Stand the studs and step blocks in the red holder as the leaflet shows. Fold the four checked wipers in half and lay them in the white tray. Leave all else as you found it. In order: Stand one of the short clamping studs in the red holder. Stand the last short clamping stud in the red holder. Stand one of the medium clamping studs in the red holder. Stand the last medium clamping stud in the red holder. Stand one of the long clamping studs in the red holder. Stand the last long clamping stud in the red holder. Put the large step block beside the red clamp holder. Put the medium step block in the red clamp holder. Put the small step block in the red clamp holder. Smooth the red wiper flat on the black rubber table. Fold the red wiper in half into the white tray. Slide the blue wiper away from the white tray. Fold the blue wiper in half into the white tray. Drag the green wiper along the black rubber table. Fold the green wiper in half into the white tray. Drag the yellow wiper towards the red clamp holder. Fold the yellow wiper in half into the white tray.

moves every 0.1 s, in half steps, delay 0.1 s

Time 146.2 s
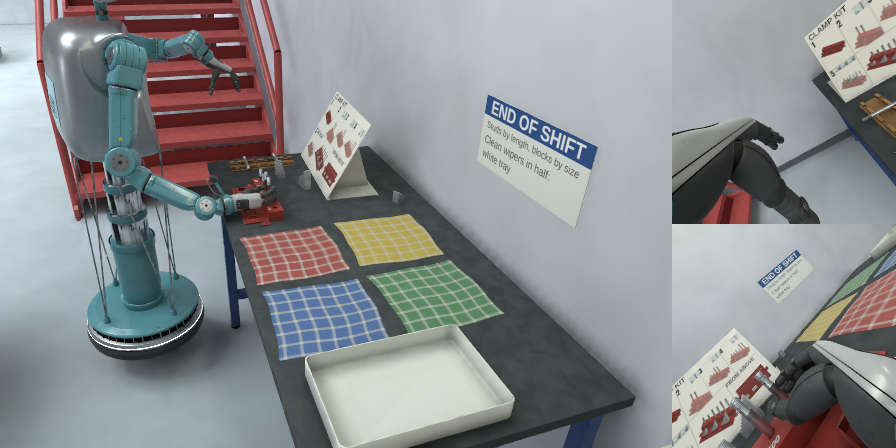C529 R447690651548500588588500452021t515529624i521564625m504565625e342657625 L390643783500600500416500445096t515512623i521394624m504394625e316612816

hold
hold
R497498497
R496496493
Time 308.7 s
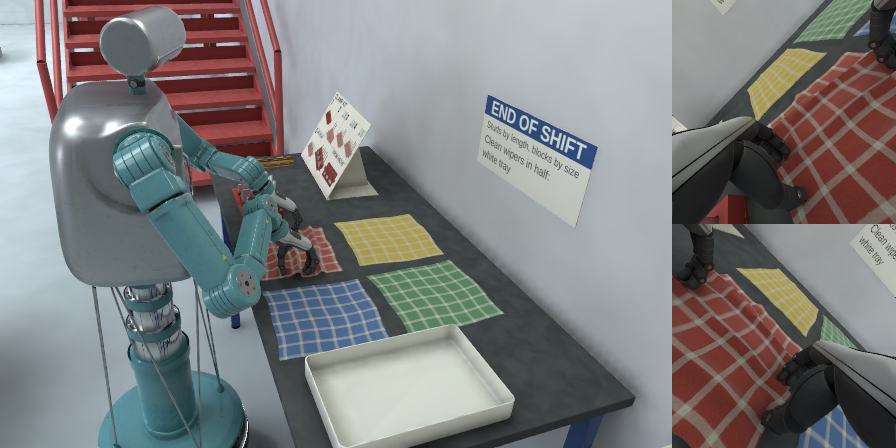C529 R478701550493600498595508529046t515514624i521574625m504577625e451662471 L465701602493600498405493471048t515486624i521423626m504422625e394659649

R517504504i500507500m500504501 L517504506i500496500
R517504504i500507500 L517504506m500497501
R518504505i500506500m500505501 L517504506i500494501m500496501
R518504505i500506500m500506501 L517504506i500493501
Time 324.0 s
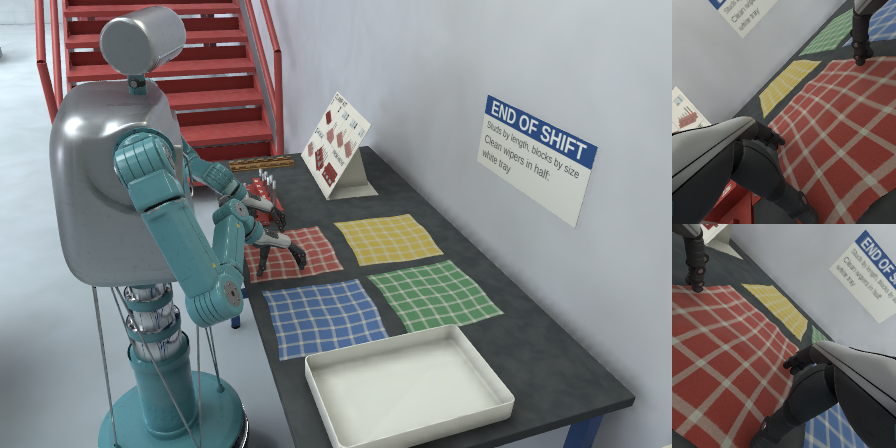C529 R467700549508600503595492529096t515491624i521602625m504603625e442666468 L451700599507600503405508471094t516506625i521399626m504396626e379663649

R518500499495500513500t500503500i500499500m500497500 L520498504497500511500t500500499i500498499m500501499
R516500499495500513500t500505501i500498500 L520500504497498511500t500498500i500498499m500504500
R514498501497498511500t500499500i500502499 L517500504497498511500m500504500
R513500499498498510500t500501501i499500500m500499500 L515500502497500508500t500498500i500496498m500505500
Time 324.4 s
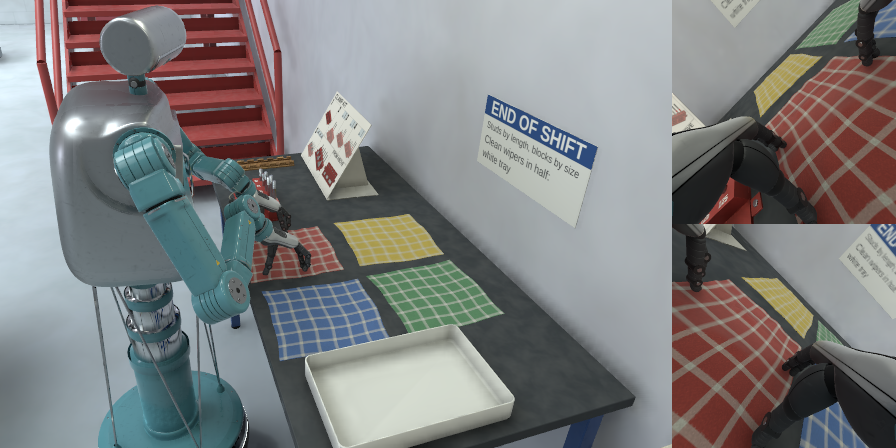C529 R470700549499600499595501530088t515496625i521598626m504600625e445665469 L454700600499600500405499470088t516506624i521404627m504399625e384663648

R508502500t500510502i500494501m500496500 L510502502497500506500
R504504499t500501499i500498499m500497500 L506504503
R503504500i500500499 L501504501t499500500i501493498
R500504500499500501500 Lt500494501i500497499m500502500
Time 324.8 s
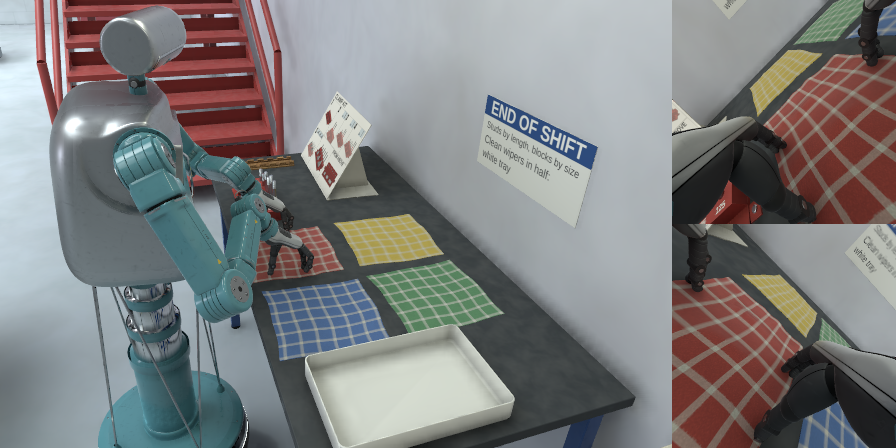C529 R472700549496600499595504531081t515500626i521595626m504597625e446664470 L456700600496600498405495470084t515504624i521405627m504403625e386662648

Rt500497499i500500501 Lt499500500i500497498m500499500
R500502500i500501500 L500502500t500501500m500499500
Ri501500500 Lm500499500
Ri500500499
hold
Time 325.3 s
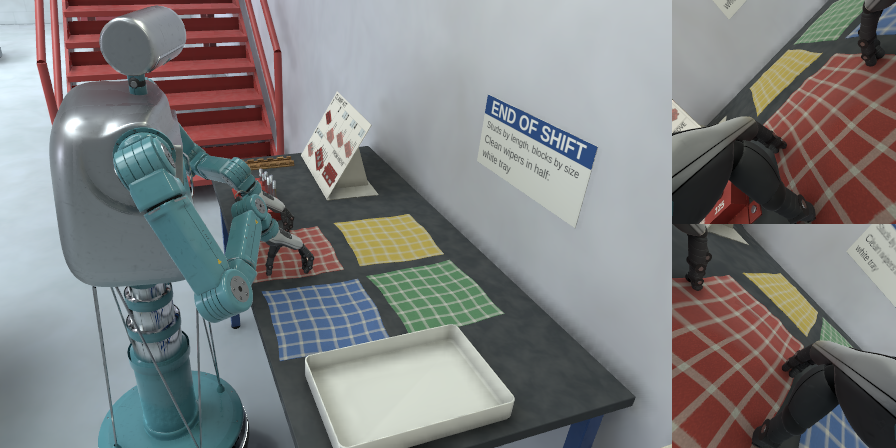C529 R472701549495600498595505531086t515497624i521597626m504597625e446664470 L456701600496600498405495470084t515503625i520405627m504403625e386662648

hold
R500502500 L500502500t500496500i501494498m500502500
R500504500 L500504500t500489501i500498499m500504500
R500504500 L499506499t500483501i500503500m500506500
R500504500 L499506499t500487501m500506500
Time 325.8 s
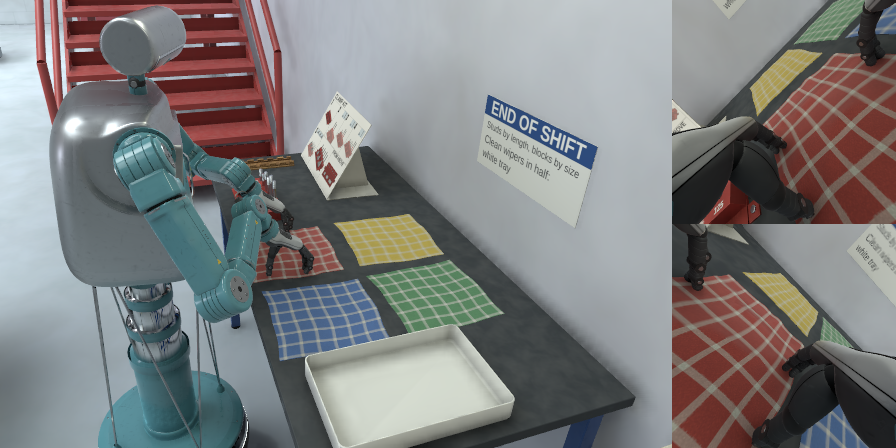C529 R472701549495600498595505531086t515496624i521597625m504597625e446664470 L456701600496600498405496470073t515494625i520406627m504406625e386662648

R500504500 Lt500509499i501496497m500497500
R497506500 L497506500i501493496m500494500
R496506498 L494506500i501493495m500493500
R492504497m501501501 L493504498i501495496m500493500
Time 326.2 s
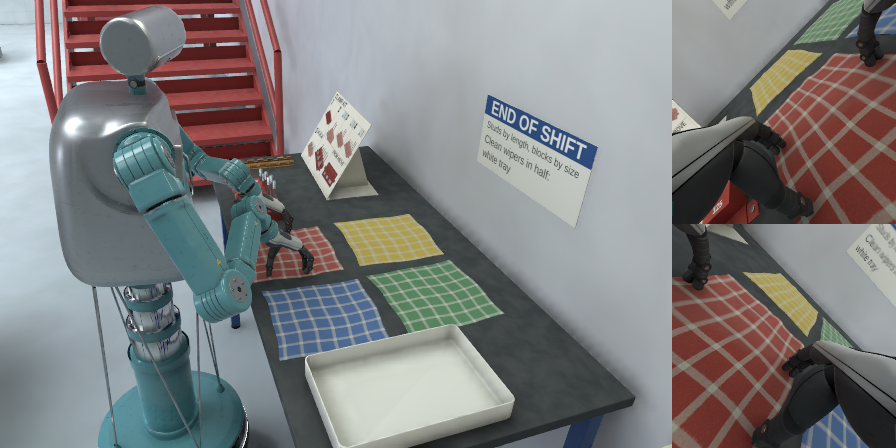C529 R472701549496600498595504530086t515496624i521597625m504597625e446664470 L456701600496600498405496470080t515500625i521403625m504406625e386663648

R489504497m501500501 L490504498i501500500
R485504495 L487504498500500503500i500502502m500495501
R485504495m501496501 L486504497m500496501
R483504494 L485504495
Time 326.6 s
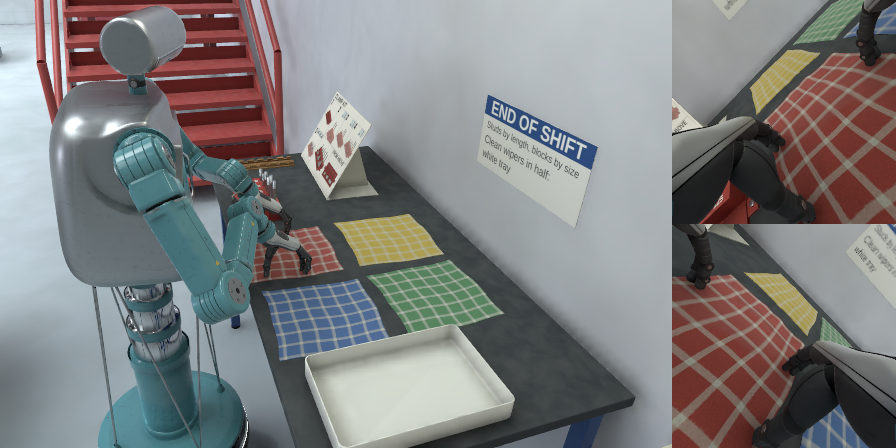C529 R470701548496600499595504530088t515496624i521597625m504602625e445665469 L454701599496600499405496470087t515503624i522401624m504400625e384663648

R482504495m500493501 L485504495m500501501
R482504495 L483504496m500505501
R483504496m500492500 L482504495m500508501
R485506495m500492500 L485504495m499509500
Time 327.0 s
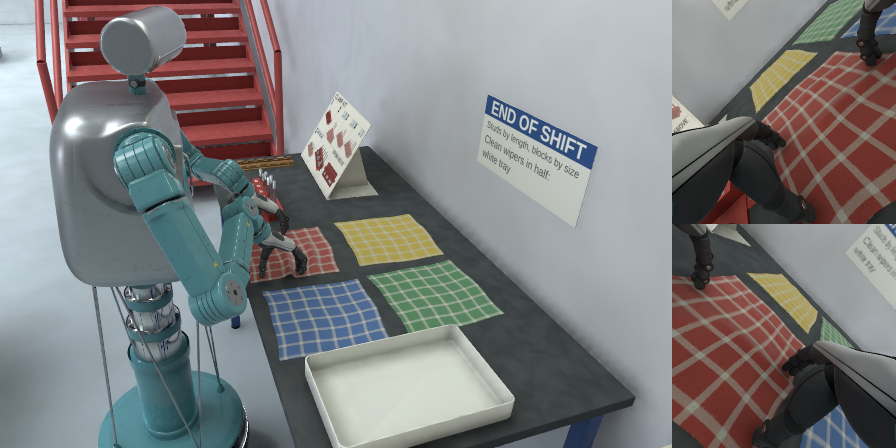C529 R467701548497600499595504531087t515496624i521597625m504600625e444665468 L451701598496600499405496470089t515503624i521403625m504395625e383663648

R487504495m500492500 L487504495m499510500
R490504495 L490504498m500510500
Rm500493500 L493504498
Lm500508501
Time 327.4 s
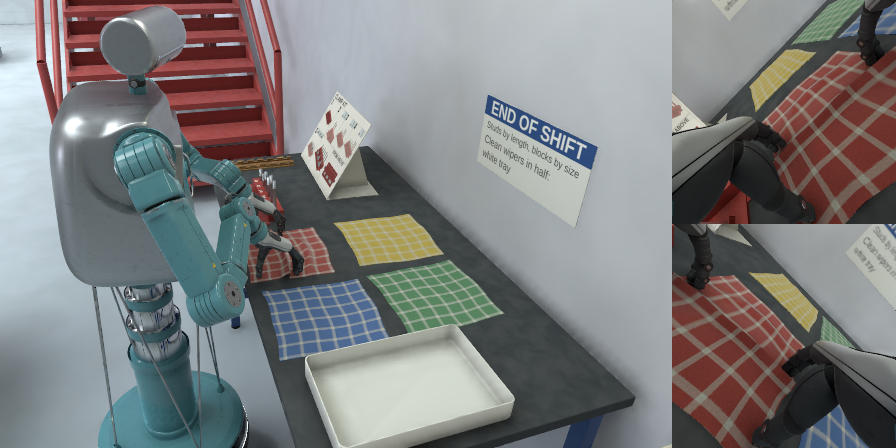C529 R465701547496600499595504531086t515496624i521597625m504597625e443665468 L449701598496600499405496470086t515503624i521403625m504401625e382663648

hold
Rm499496501
hold
R499500501m499497501 L499502499
R500498500 L499498499
R503496500 L501496499m501505501
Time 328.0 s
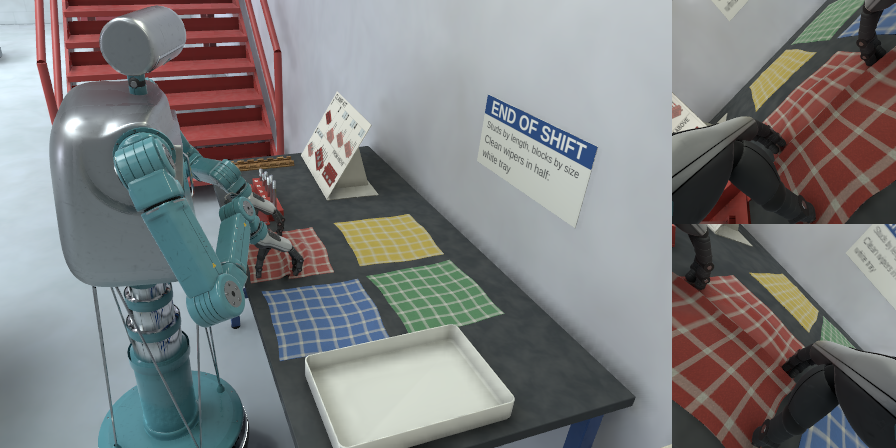C529 R465701547496600498595504531085t515496624i521597625m504595625e443666468 L449701598496600499405496470084t515503624i521403625m504404625e382663648

R507492502500502500500m500499500 L504492502500500500500
R511492506502500496500m500502500 L510492505500500497500m500499500
R514494509503500494500m500503500 L513494505502500496500m500496499
R517496509503500494500m501503500 L514496506503500494500m500495499
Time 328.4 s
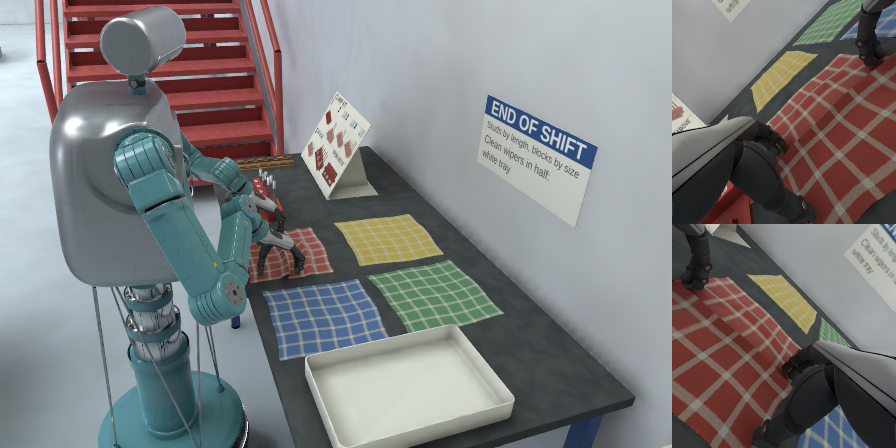C529 R467700548497600499595503531084t515496624i521597625m504594626e443665468 L451700598497600499405497470083t515503624i521403625m504408626e382663648

R519498509502500493500 L515498505502500493500
R519498509502500493500 L515498508502500493500
R518498511502500493500 L515498508503500492500
R518498511503502492500 L515500508503500492500
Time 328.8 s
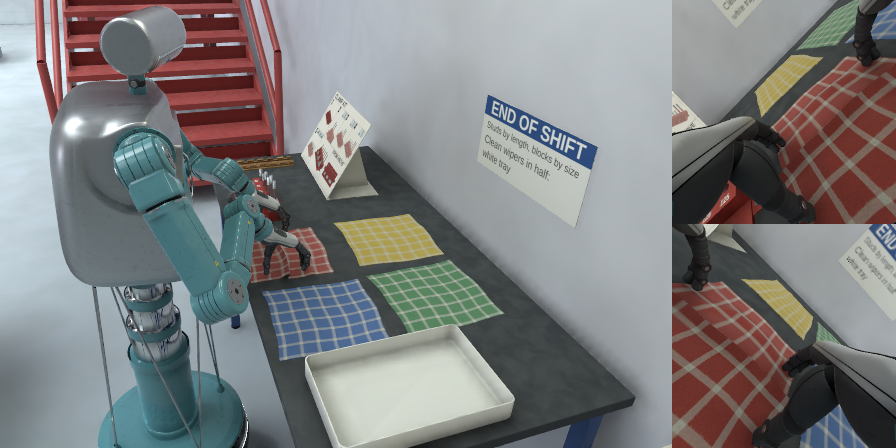C529 R471699550503600501595497530085t515496624i521597625m505596626e445665470 L454699600502600501405503470085t515503624i521403625m504403625e383663648

R517500509 L513502505502500493500
R510504505502500496500 L508502503
R506506503 L504504502
L501504501
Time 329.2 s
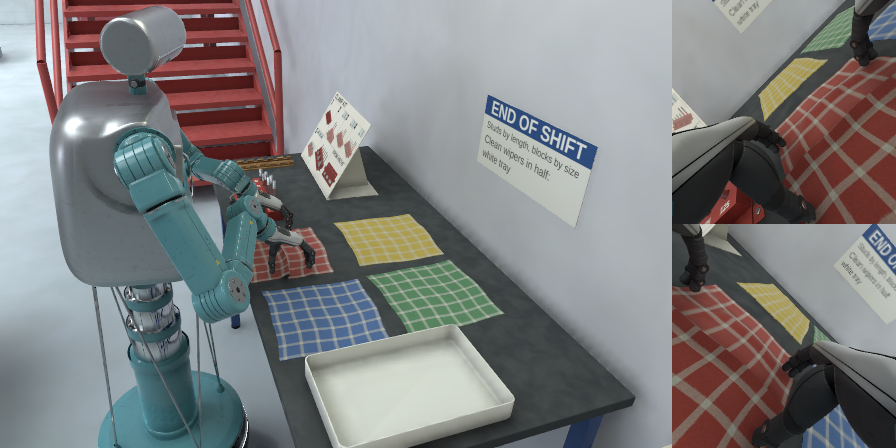C529 R474700551506600502595494530085t515496624i521597625m505596626e445665471 L456700601505600502405506470085t515503624i521403625m504403625e383663648

R500504500 L500506500
hold
hold
hold
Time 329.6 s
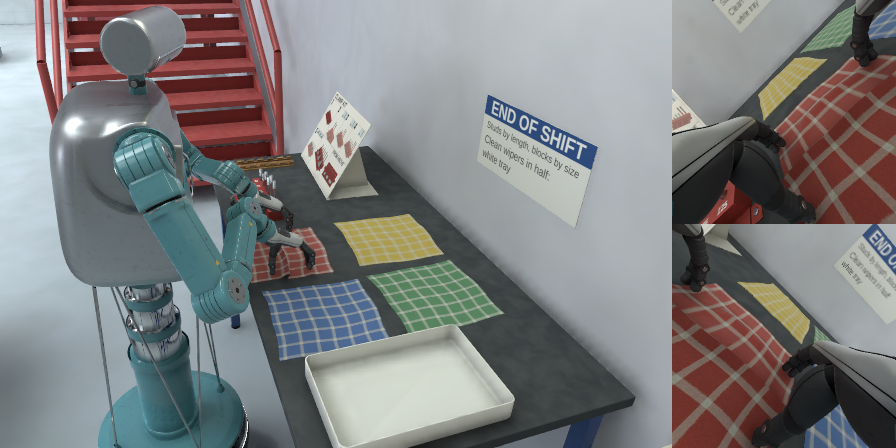C529 R474700552506600502595494530085t515496624i521597625m505596626e445665470 L457700601505600502405506470085t515503624i521403625m504403625e383663648

hold
R500502500 L500502500
hold
R500504500 L500504500
R500504500 L500504500
R500504500 L500504500
